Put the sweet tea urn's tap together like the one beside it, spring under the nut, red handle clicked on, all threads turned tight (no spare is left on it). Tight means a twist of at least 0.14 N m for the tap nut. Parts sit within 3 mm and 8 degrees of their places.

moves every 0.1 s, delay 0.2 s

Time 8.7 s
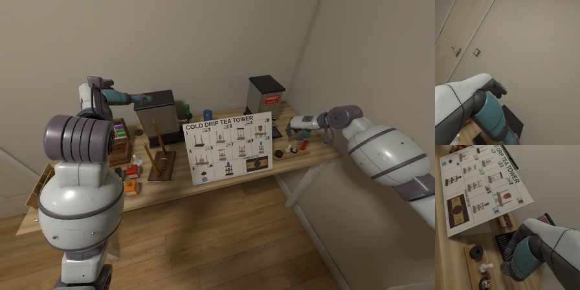C547 R596640398515594529421493562009t522537653i524579655m508555593e645601263 L432557362532534589592511462119t521513652i530370654m506370654e409641252

hold
R500500499
hold
hold
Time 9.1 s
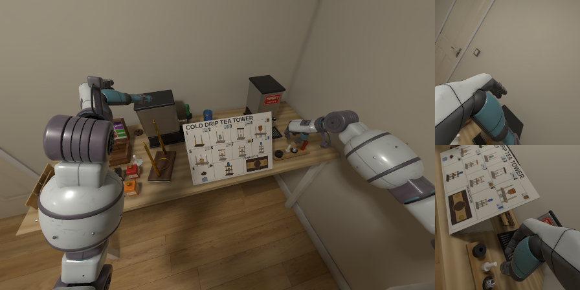C547 R596642399515594530422493562009t522537653i524579655m508555593e645602263 L432557362532534589592511462119t521513652i530370654m506370654e409641252

R501505502
R503512503
R504520504
R506524505
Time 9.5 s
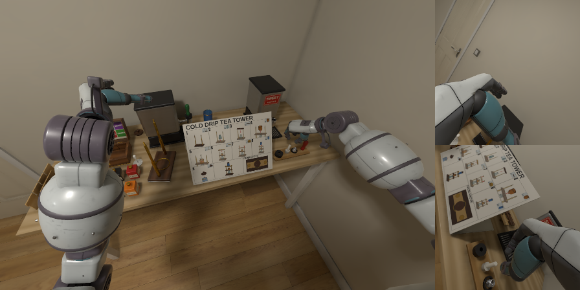C547 R596643399515594530422493562009t522537653i524579655m508555593e644603263 L432557362532534589592511462119t521513652i530370654m506370654e409641252

R504524504
R502520502
R500516500
R500512500
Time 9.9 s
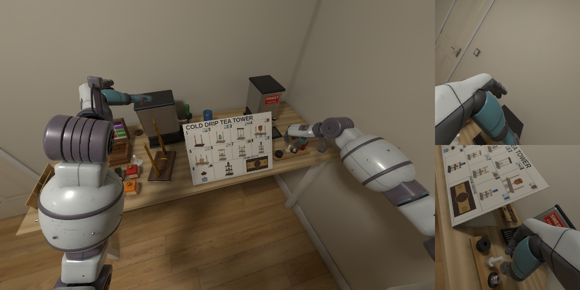C547 R598652401515594529422493562009t522537653i524579655m508555593e642606263 L432557362532534589592511462119t521513652i530370654m506370654e409641252

R500507500
hold
hold
hold
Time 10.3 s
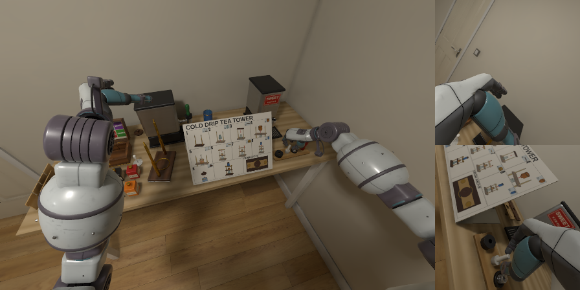C547 R598657401515594530422493562009t522537653i524579655m508555593e641607262 L432557362532534589592511462119t521513652i530370654m506370654e409641252

Rt500503500i500496500
Rt500505500i501494500
hold
Rt500504500i501494500
Rt499503500i500494500
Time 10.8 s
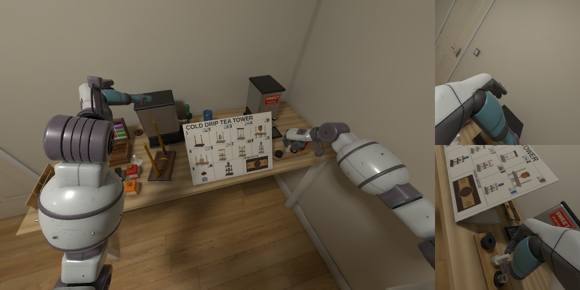C547 R598657401515594530422493562002t522542653i524574655m508555593e641607262 L432557362532534589592511462119t521513652i530370654m506370654e409641252

Rt499503500i500494500
Rt500501500i500497499
Rt501505498i501495497m500500498
Rt502509497i502492496m500499496
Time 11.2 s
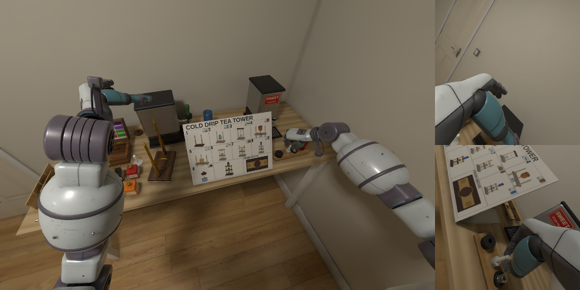C547 R598657401515594530422493562000t521542654i524570656m508555593e641607263 L432557362532534589592511462119t521513652i530370654m506370654e409641252

hold
R500497500t501508498m500500496
R500492500i501492498m500500496
R499483502m500500496
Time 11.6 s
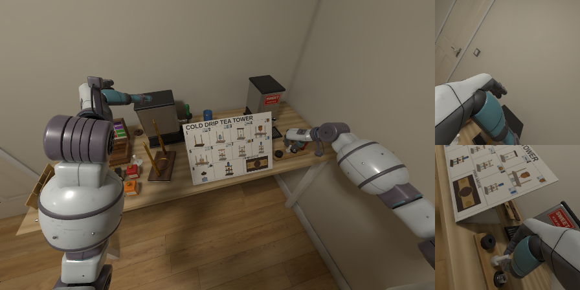C547 R598656401515594530422493562000t522543653i525570654m508554588e641607262 L432557362532534589592511462119t521513652i530370654m506370654e409641252

R498476504m500500496
R495469511500499500500
R491465519500498500500m500500496
R488462526499498500500
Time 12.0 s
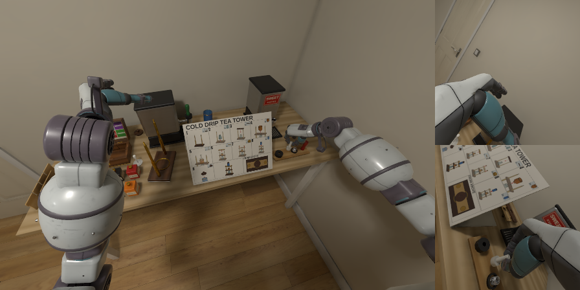C547 R597647403515594530421493561000t522543653i525570655m509554584e642604265 L432557362532534589592511463119t521513652i530370654m506370654e409641252

R487462530499498500500m500500497
R485462532500498500500m500501498
R484464534500498500500
R483468536500498500500
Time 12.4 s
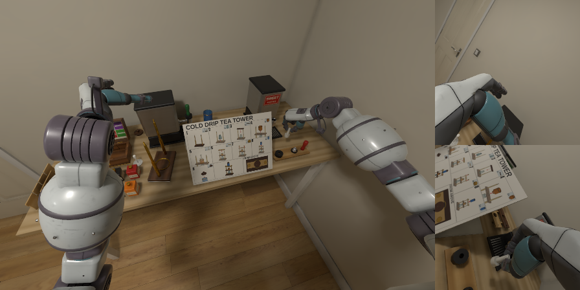C547 R591629416514594530419493559000t522543653i525570655m509555580e637600279 L432557362532534589592511463119t521513652i530370654m506370654e409641252

R482473539500497500500
R482481539
R483488537501498500500
R487498527
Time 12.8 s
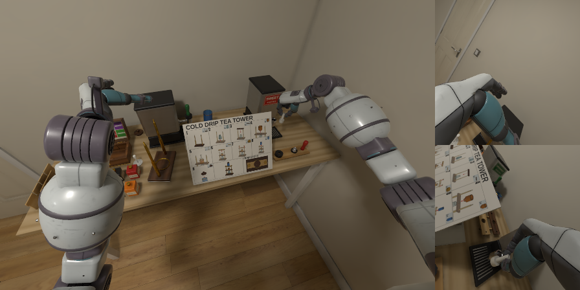C547 R584619432513595530417494556000t522543653i525570655m509555580e626596297 L432557362532534589592511463119t521513652i530370654m506370654e409641252

R494507514
R499509503
R500506499
hold
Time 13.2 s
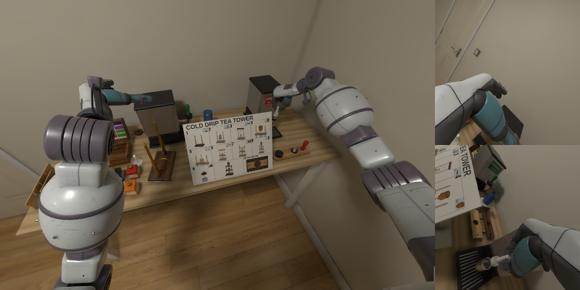C547 R581621438513594530417493555000t522543653i525570655m509555580e620595303 L432557362532534588592511463119t521513652i530370654m506370654e409641252

hold
hold
R499504502
R499508502
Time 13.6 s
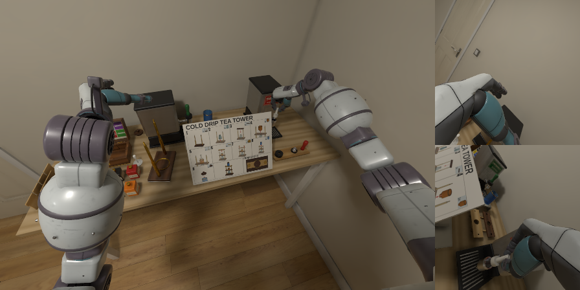C547 R581621438513594531417493555000t522543653i525570655m509555580e620595303 L432557362532534589592511462119t521513652i530370654m506370654e409641252

R498511502
R499512501
R500511500
R500509500
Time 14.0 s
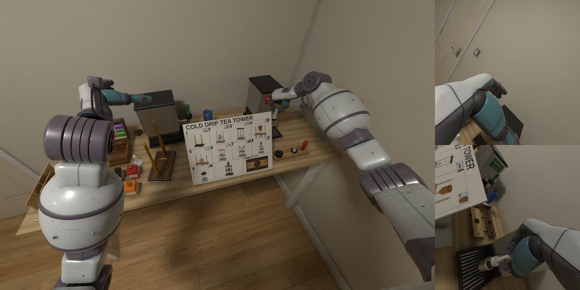C547 R580626439512594531417493555000t522543653i525570655m509555580e618596303 L432557362532534589592511462119t521513652i530370654m506370654e409641252

R500509500
R500512500
R501514500
R500514500
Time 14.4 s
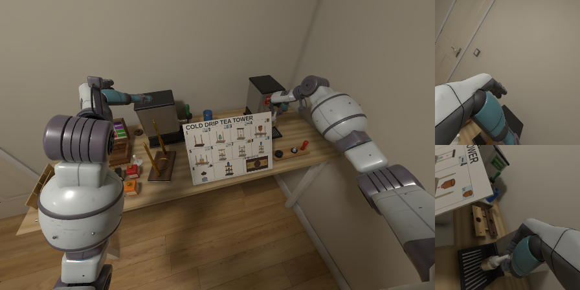C547 R580630439512594531417493555000t522543653i525570655m509555580e618598302 L432557362532534589592511462119t521513652i530370654m506370654e409641252

R500512500
R500510500
R500505500
hold
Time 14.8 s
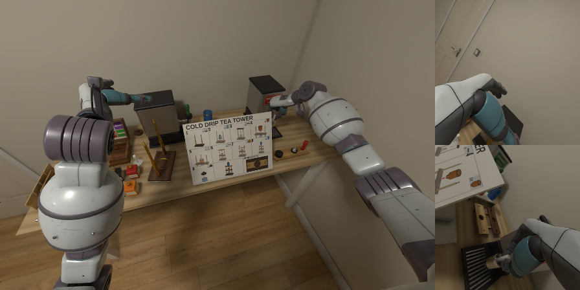C547 R580635439512594531417493555000t522543653i525570655m509555580e617599302 L432557362532534589592511462119t521513652i530370654m506370654e409641252

hold
Rt502506498i501494498m500501499
R500500500500502499500t500502499i500498499m500500499
Rt500499500i500501500m500499500
Rm500499501
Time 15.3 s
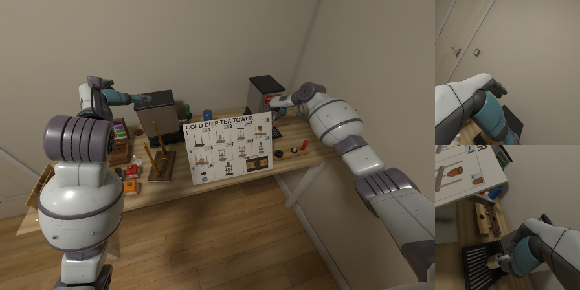C547 R580635439513594531417493556000t522543653i525570655m509556579e617600301 L432557362532534589592511462119t521513652i530370654m506370654e409641252

Rt500499500i500501500
R500499500t500499500i500501500
R500494500t500497500i500503500
R500488500t500493500i499508500m500500502
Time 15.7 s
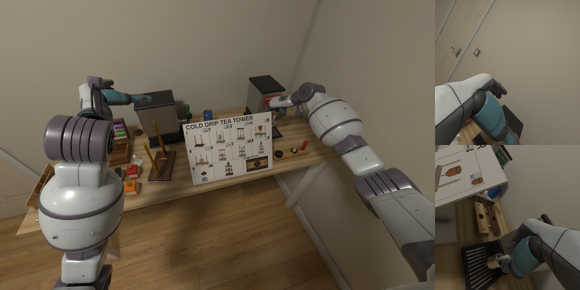C547 R580635439514594531418494556002t522541653i525572655m509555580e617600301 L432557362532534589592511462119t521513652i530370654m506370654e409641252

R500481500t500493500i499509500m500497505
R501479498i499507500m500499508
R509485491i499503500m500500505
R518495482m500500504
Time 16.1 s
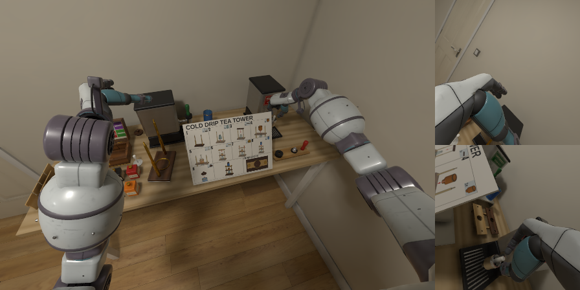C547 R581627438514594531418494556012t521534653i524581655m509553586e618598302 L432557362532534589592511462119t521513652i530370654m506370654e409641252

R522500478499499501500m500500503
R524501476500499501500
R526508472m500500503
R529517466m500500503
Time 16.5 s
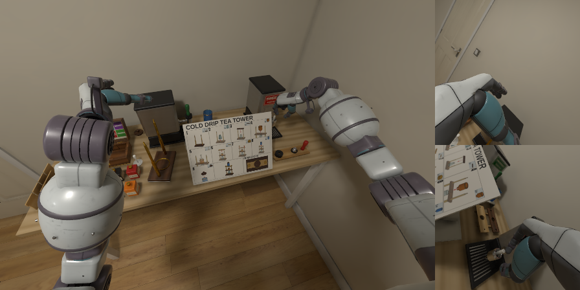C547 R589627430513594531417493556013t521534653i523582655m509553589e626598294 L432557362532534589592511462119t521513652i530370654m506370654e409641252

R529523465m500501502
R527528466499499500500m500501502
R524533467m500501501
R523534469
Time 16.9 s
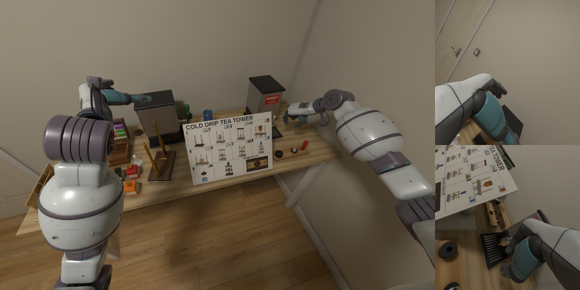C546 R602638414513594531417494555013t521534653i523582655m509554592e637600279 L432557362532534588592511462119t521513652i530370654m506370654e409642252

R518534474500499500500
R513532482
R507526490
R503518497
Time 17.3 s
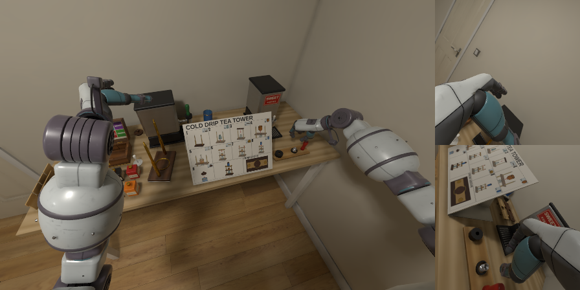C546 R608651405513594531416493554014t521534653i523582655m509554593e642603267 L432557362532534589592511462119t521513652i530370654m506370654e409642252

R500508500
hold
R500500500
hold
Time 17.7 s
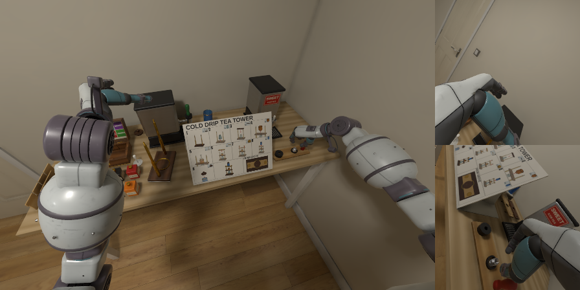C547 R609655404513594531416493554014t521534653i523582655m509554593e642604265 L432557362532534589592511462119t521513652i530370654m506370654e409641252

R500501500
R501506500
R502513500
R502518500
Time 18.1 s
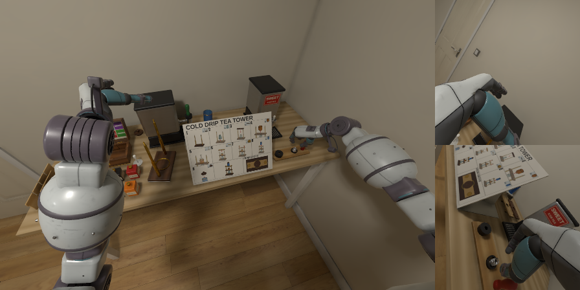C547 R609656404513594531416493554014t521534653i523582655m509554593e641605266 L432557362532534589592511462119t521513652i530370654m506370654e409641252

R501519500
R500517500
R500514500
R501507500
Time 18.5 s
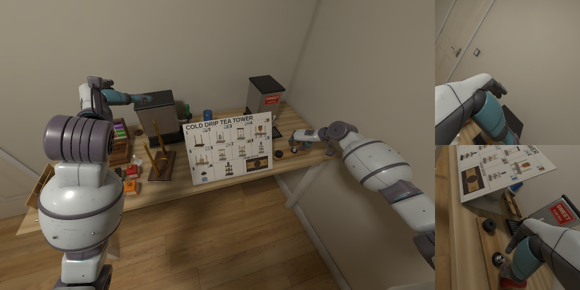C547 R609664404513594531416493554014t521534653i523582655m509554593e639607265 L432557362532534589592511462119t521513652i530370654m506370654e409641252

R500502499
hold
R500500500
Ri500498500
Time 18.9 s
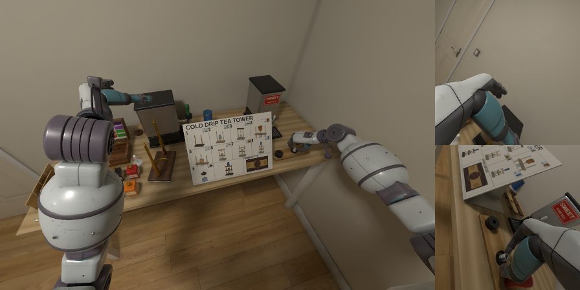C547 R610665404513594531416493554014t521534653i523582655m509554593e639608265 L432557362532534589592511462119t521513652i530370654m506370654e409641252

Rt500504501i500495500
Ri501494500
Rt500504500i501494500
Rt500500499i501494500
Ri500494500
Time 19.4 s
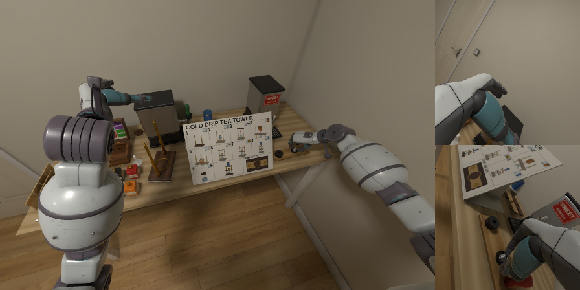C547 R610665404513594531416493554007t521537654i524576655m509554593e639608265 L432557362532534589592511462119t521513652i530370654m506370654e409641252

Rt500499500i501494500
Ri501493499
Rt500501500i500496499
Rt501505499i501494498m500500498
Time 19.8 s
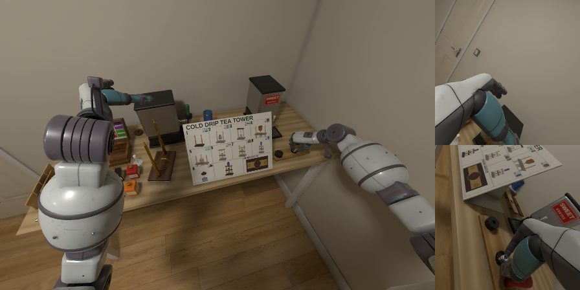C547 R610665404513594531416493554007t521535653i524571656m509554593e639608265 L432557362532534589592511462119t521513652i530370654m506370654e409641252

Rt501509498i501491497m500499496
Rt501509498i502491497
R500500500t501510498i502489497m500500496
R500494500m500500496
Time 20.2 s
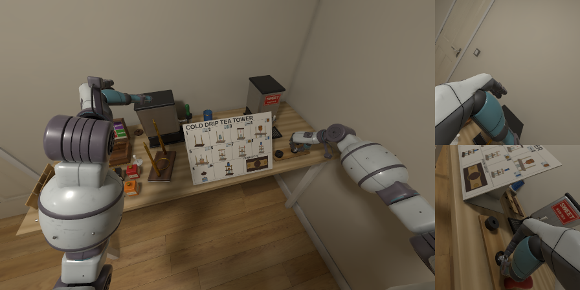C547 R610665404513594531416493554004t521538653i524570655m509553589e639608265 L432557362532534589592511462119t521513652i530370654m506370654e409641252

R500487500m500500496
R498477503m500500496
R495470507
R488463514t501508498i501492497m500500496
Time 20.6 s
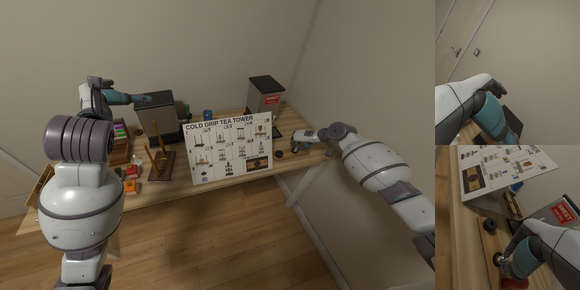C547 R609660404513594531416494554000t522540652i525566654m509553585e640606266 L432557362532534589592511462119t521513652i530370654m506370654e409641252

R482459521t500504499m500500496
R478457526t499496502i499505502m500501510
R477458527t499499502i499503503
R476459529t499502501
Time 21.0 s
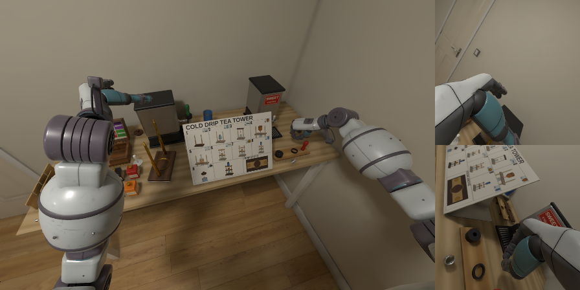C547 R603643412513594531416494554000t522544652i526562653m509553583e638602275 L432557362532534589592511463119t521513652i530370654m506370654e409641252

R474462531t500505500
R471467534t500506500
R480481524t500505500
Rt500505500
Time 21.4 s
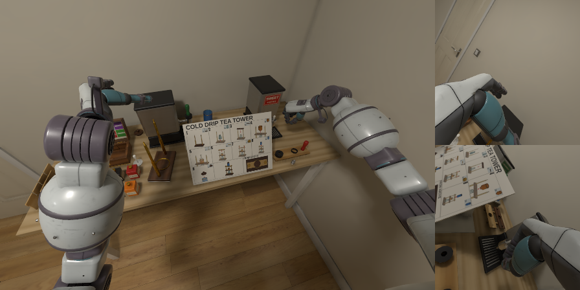C547 R592627425513594531416494554000t521546653i525564655m509555593e630598290 L432557362532534589592511463119t521513652i530370654m506370654e409642252

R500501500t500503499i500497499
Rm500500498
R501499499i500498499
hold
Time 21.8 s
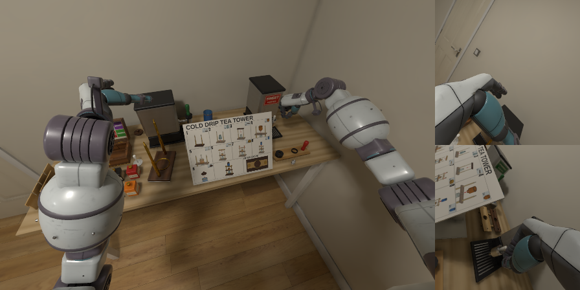C547 R590625428513594531416494554000t521547654i525564655m509555592e628598293 L432557362532534589592511462119t521513652i530370654m506370654e409641252

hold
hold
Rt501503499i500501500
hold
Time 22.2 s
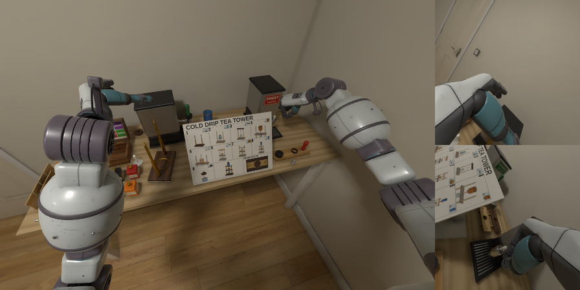C547 R590626428513594531416494554000t521546654i525562654m509555591e628598292 L432557362532534589592511462119t521513652i530370654m506370654e409641252

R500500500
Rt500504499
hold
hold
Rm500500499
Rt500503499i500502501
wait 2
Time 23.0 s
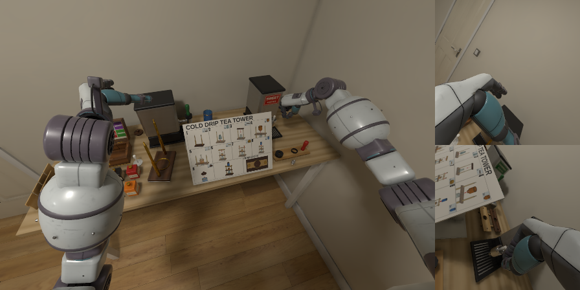C547 R590625428513594531416494554000t521546654i526562654m509555590e628598292 L432557362532534589592511462119t521513652i530370654m506370654e409641252

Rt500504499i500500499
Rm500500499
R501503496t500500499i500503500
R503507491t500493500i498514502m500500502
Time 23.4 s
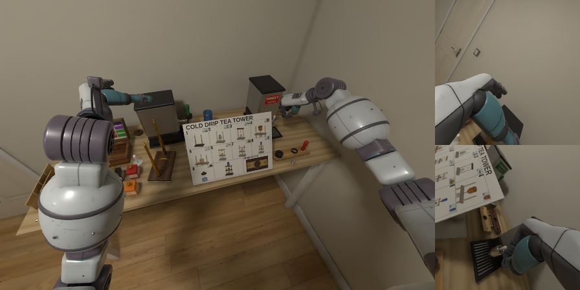C547 R590626428513594531416494554000t521546653i526562654m509555589e628598292 L432557362532534589592511462119t521513652i530370654m506370654e409641252

R506514481t500487499i497522502m500500504
R507519472t500488500i497520500
R510525465
R511527461i500504498
